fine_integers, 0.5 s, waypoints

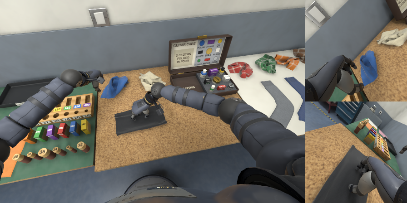R 490 9 17, 0 0 -100, -10 99 0, 32, tips 15 15 124, 15 79 125, 6 44 74, -10 40 66, -22 39 60. L 653 202 143, 13 -3 -99, -97 22 -13, 32, tips 15 -14 124, 15 -79 125, 6 -44 74, -10 -40 66, -21 -39 60. Base. Head -8 55. Camera 122 -10 692, 57 -8 -82, -14 -99 0
48958,852,1677,1637,-31333,32,3183,1513,1465,12438,1494,7926,12535,613,4371,7393,-989,4002,6621,-2156,3893,5990,65258,20229,14305,-19012,23876,-1606,3204,1488,-1433,12414,1511,-7895,12524,632,-4380,7417,-973,-4033,6609,-2101,-3865,5977,0,0,0,-1403,9580

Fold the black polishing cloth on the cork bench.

49027,885,1396,1633,-31336,29,1446,1598,2891,12236,1656,6493,12334,613,4371,7143,-989,4002,6371,-2056,3893,5740,65258,20222,14301,-19013,23877,-1604,3214,1498,-1408,12414,1515,-7853,12527,640,-4329,7365,-976,-4040,6610,-2076,-3858,5980,-4,0,3,-1430,9574
